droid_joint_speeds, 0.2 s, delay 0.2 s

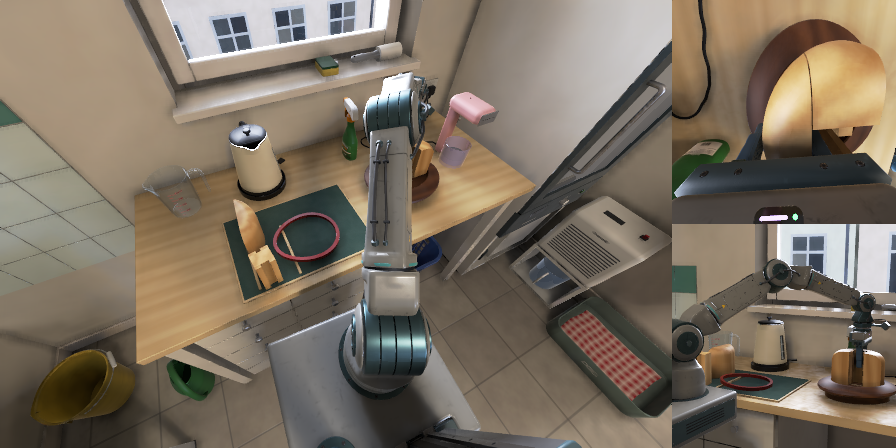R joints 23 55 -23 59 19 69 43, 616 -371 115, 0 -1 -100, -100 -6 0, 50. Torso joints 573. Base. Head -22 53. Camera -8 122 696, 56 -23 -80, -37 -93 0

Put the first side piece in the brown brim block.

[0.00, 0.00, 0.00, 0.01, 0.00, 0.00, 0.00, 0.28, 0.000, 0.000, 0.000, 0.00, 0.00, 0.00]
